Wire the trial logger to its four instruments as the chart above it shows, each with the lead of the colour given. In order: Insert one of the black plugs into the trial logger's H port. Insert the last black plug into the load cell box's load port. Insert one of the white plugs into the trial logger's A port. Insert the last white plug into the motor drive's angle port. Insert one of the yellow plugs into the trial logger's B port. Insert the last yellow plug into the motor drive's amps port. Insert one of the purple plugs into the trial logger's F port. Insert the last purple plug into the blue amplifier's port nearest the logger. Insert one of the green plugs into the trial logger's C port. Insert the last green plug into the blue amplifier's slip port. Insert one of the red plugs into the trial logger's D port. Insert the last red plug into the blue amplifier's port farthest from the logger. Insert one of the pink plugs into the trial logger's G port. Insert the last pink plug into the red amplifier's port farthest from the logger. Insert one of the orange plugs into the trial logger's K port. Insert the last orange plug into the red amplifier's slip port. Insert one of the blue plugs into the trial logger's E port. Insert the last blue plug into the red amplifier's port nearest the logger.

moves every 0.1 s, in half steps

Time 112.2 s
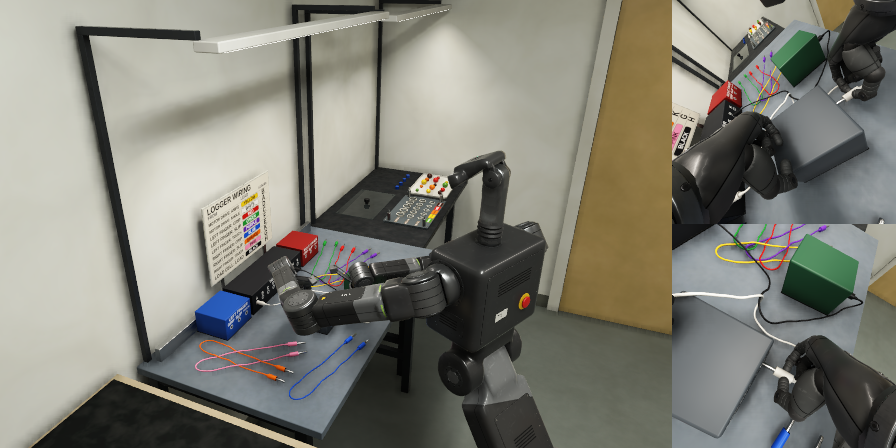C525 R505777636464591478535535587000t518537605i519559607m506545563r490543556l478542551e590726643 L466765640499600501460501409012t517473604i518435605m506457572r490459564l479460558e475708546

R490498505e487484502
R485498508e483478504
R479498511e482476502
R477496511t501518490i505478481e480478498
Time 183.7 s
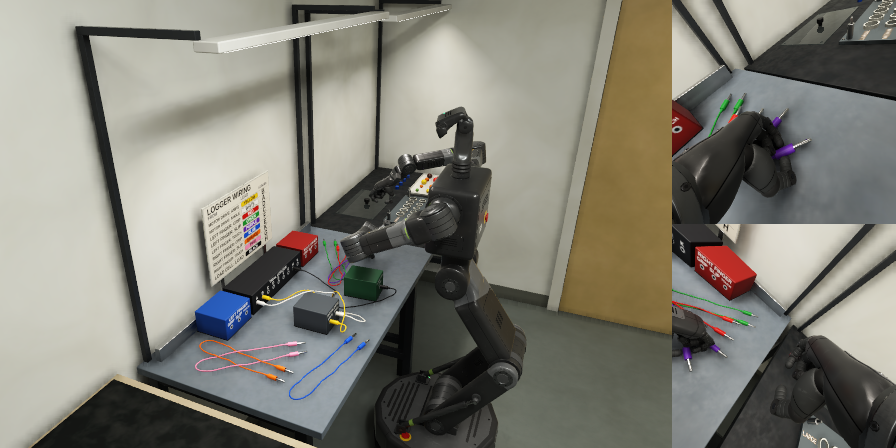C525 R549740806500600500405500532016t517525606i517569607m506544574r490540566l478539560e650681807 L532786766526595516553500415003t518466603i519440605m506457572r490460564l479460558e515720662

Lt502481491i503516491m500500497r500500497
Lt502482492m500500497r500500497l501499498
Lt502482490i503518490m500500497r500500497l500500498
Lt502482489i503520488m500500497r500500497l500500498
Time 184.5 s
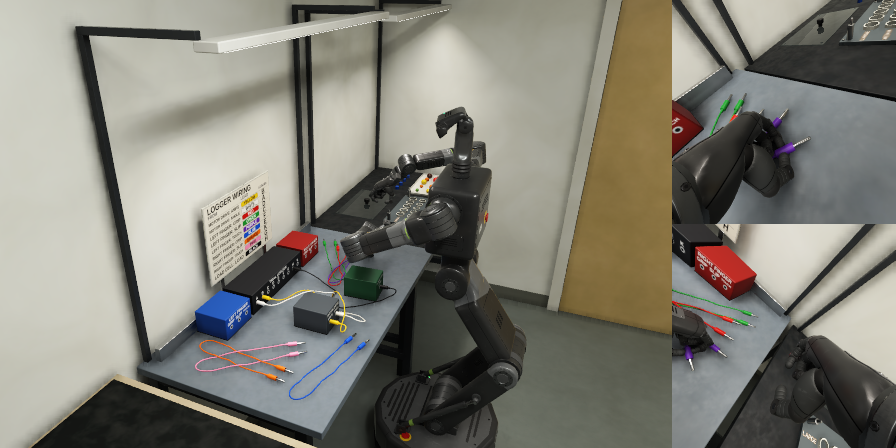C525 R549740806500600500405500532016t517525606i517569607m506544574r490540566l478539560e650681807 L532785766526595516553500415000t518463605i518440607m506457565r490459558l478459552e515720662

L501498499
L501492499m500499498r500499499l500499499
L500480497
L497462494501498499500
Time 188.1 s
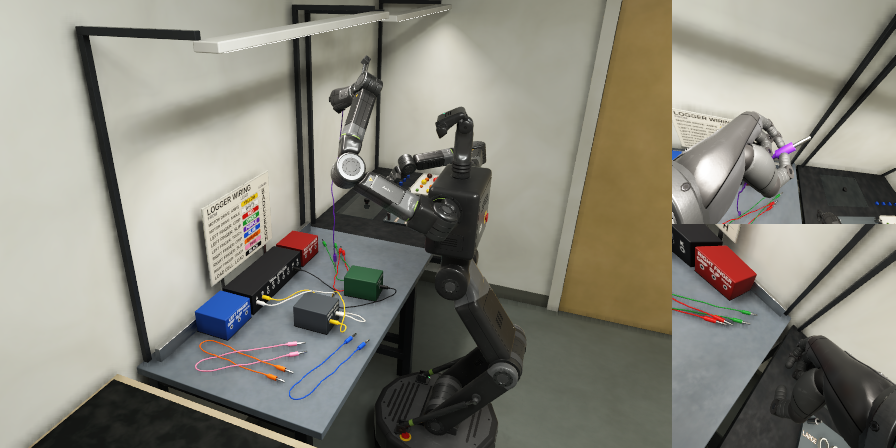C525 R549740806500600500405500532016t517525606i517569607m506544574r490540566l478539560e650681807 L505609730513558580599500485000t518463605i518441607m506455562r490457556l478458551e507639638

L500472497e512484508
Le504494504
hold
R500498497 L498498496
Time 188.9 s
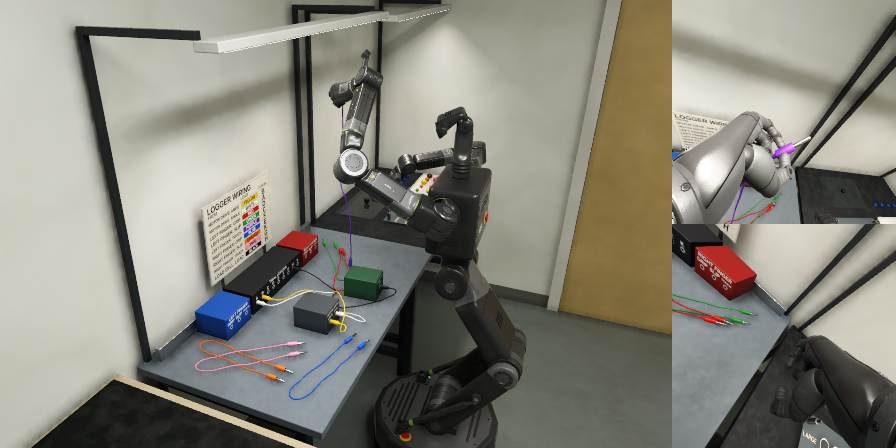C525 R549740806500600500405500532016t517525606i517569607m506544574r490540566l478539560e650681807 L505604730512558581599500485000t518463605i518441607m506455562r490457556l478458551e508637639

hold
hold
hold
hold
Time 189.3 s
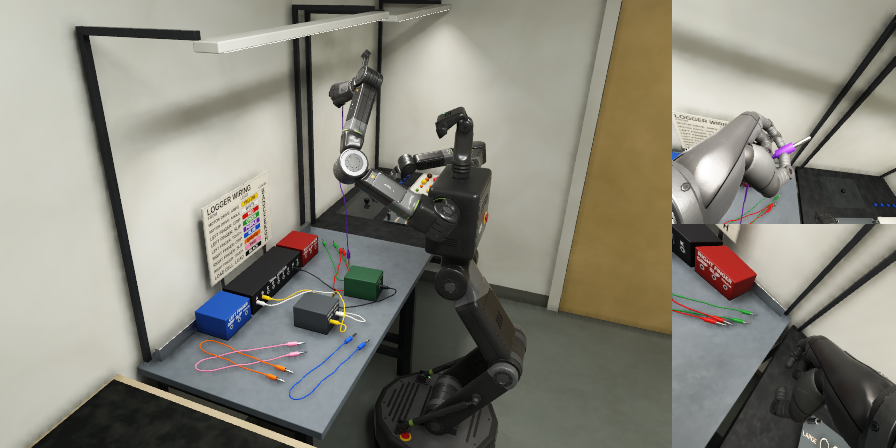C525 R549740806500600500405500532016t517525606i517569607m506544574r490540566l478539560e650681807 L505604730512558581599500485000t518463605i518441607m506455562r490457556l478458551e508637639

hold
hold
hold
hold
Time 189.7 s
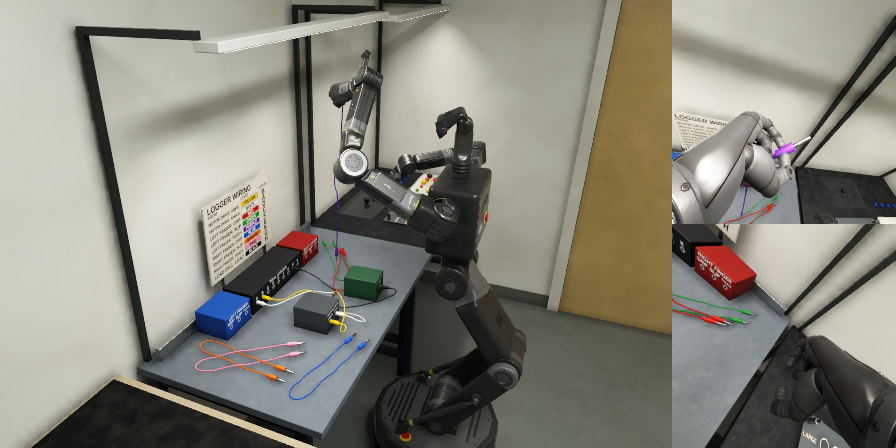C525 R549740806500600500405500532016t517525606i517569607m506544574r490540566l478539560e650681807 L505604730512558581599500485000t518463605i518441607m506455562r490457556l478458551e508637639

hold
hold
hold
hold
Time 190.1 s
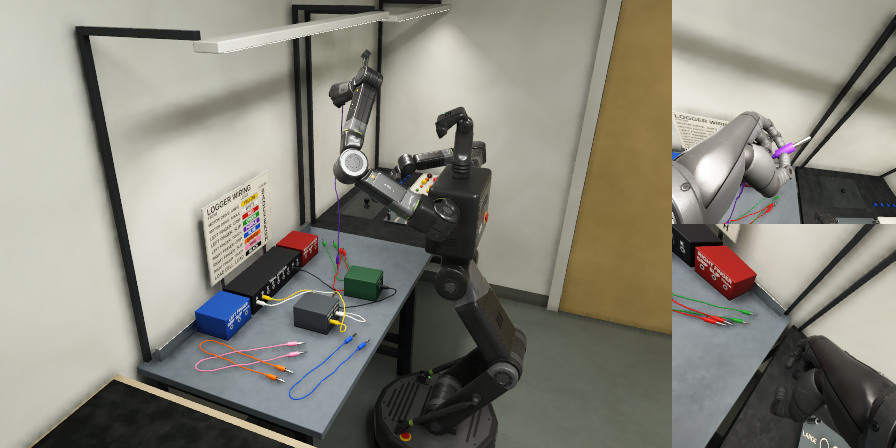C525 R549740806500600500405500532016t517525606i517569607m506544574r490540566l478539560e650681807 L505604730512558581599500485000t518463605i518441607m506455562r490457556l478458551e508637639

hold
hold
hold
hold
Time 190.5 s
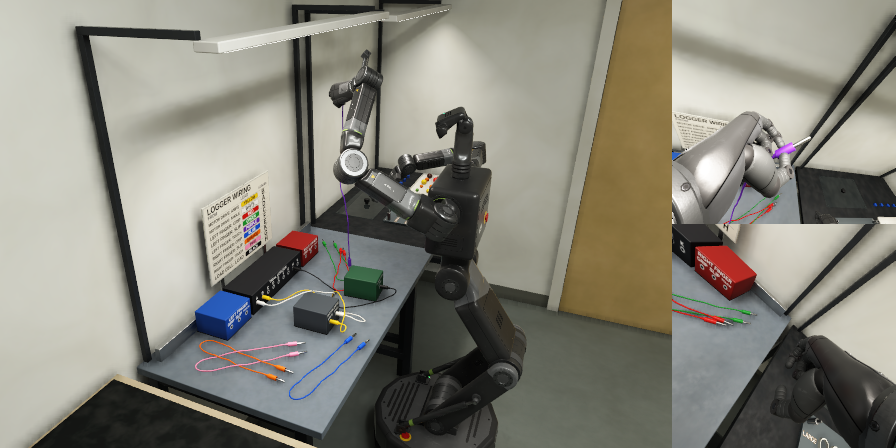C525 R549740806500600500405500532016t517525606i517569607m506544574r490540566l478539560e650681807 L505604730512558581599500485000t518463605i518441607m506455562r490457556l478458551e508637639

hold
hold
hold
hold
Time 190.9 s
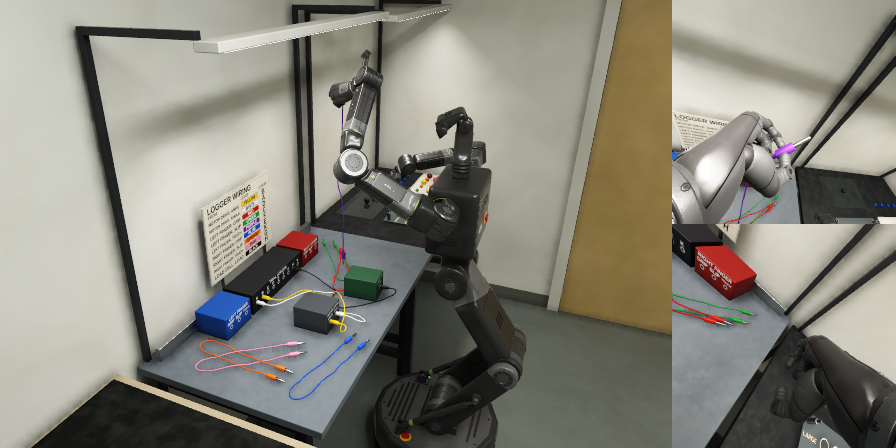C525 R549740806500600500405500532016t517525606i517569607m506544574r490540566l478539560e650681807 L505604730512558581599500485000t518463605i518441607m506455562r490457556l478458551e508637639

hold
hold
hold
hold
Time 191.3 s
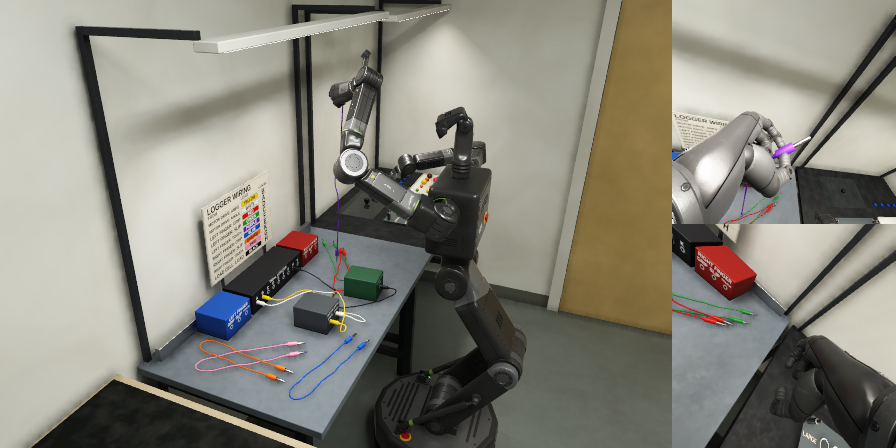C525 R549740806500600500405500532016t517525606i517569607m506544574r490540566l478539560e650681807 L505604730512558581599500485000t518463605i518441607m506455562r490457556l478458551e508637639

Lt501482488i505521483
hold
hold
hold
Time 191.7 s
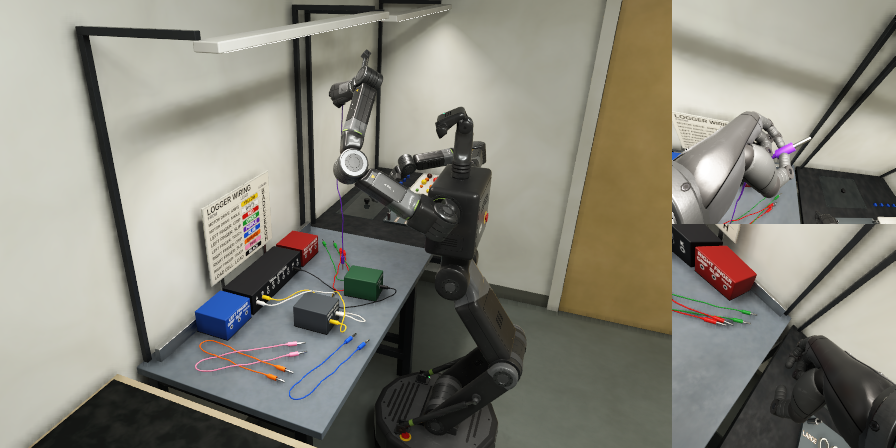C525 R549740806500600500405500532016t517525606i517569607m506544574r490540566l478539560e650681807 L505604730512558581599500485000t518463605i518441607m506455562r490457556l478458551e508637639

hold
hold
hold
hold
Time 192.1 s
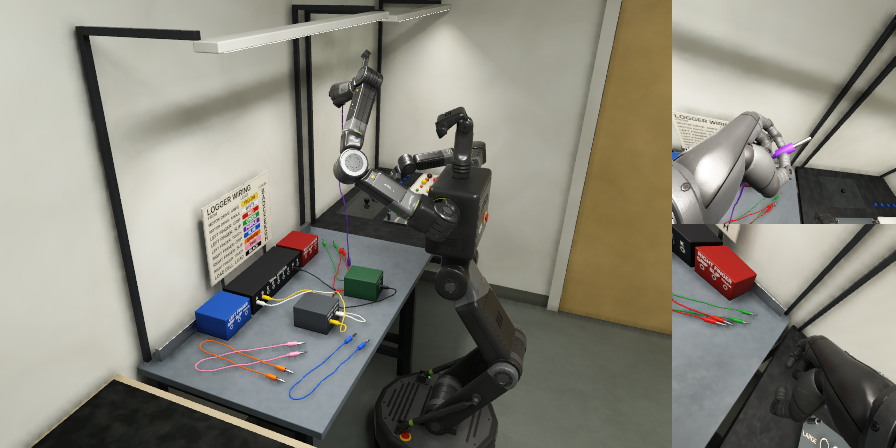C525 R549740806500600500405500532016t517525606i517569607m506544574r490540566l478539560e650681807 L505604730512558581599500485000t518463605i518441607m506455562r490457556l478458551e508637639

hold
hold
hold
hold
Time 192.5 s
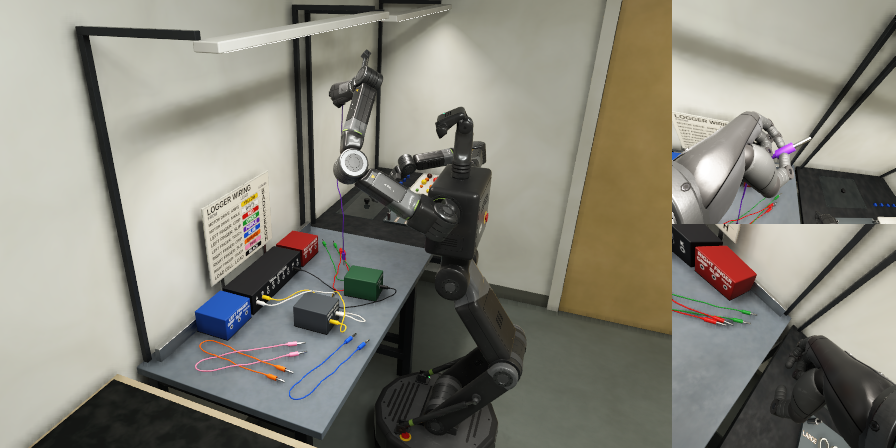C525 R549740806500600500405500532016t517525606i517569607m506544574r490540566l478539560e650681807 L505604730512558581599500485000t518463605i518441607m506455562r490457556l478458551e508637639

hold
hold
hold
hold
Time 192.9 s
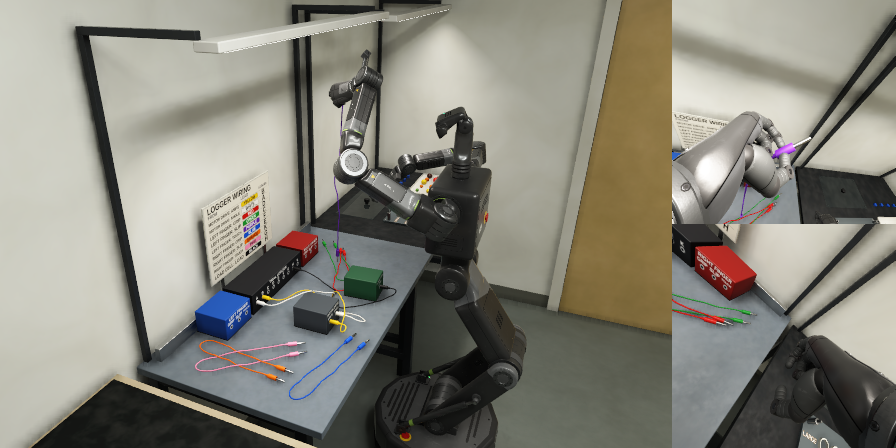C525 R549740806500600500405500532016t517525606i517569607m506544574r490540566l478539560e650681807 L505604730512558581599500485000t518463605i518441607m506455562r490457556l478458551e508637639

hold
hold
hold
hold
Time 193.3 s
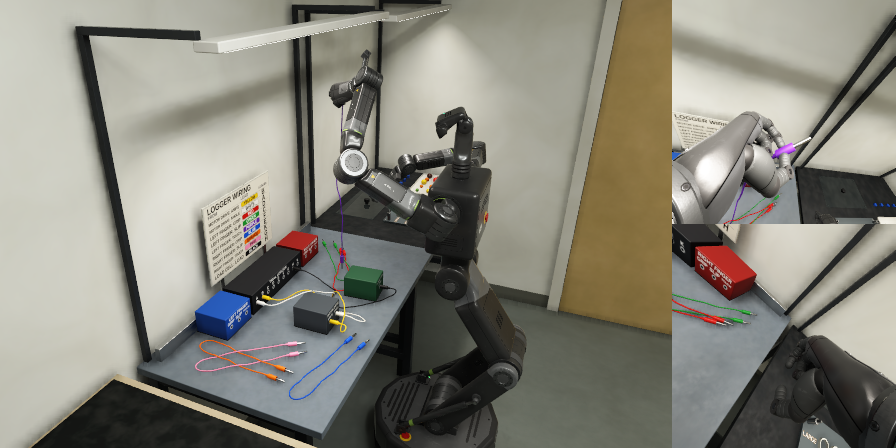C525 R549740806500600500405500532016t517525606i517569607m506544574r490540566l478539560e650681807 L505604730512558581599500485000t518463605i518441607m506455562r490457556l478458551e508637639

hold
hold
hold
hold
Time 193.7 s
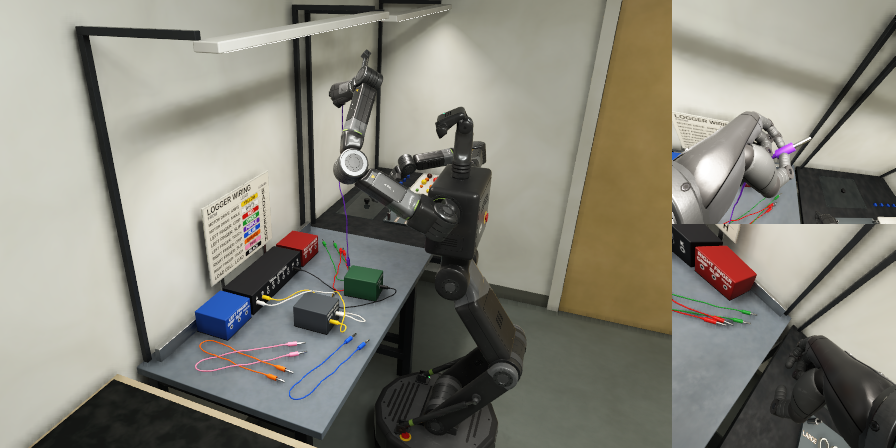C525 R549740806500600500405500532016t517525606i517569607m506544574r490540566l478539560e650681807 L505604730512558581599500485000t518463605i518441607m506455562r490457556l478458551e508637639

L511498502500500497500
L526500510500500494500
L546500520499500489500e515482519
L564502531498500485500e525468520
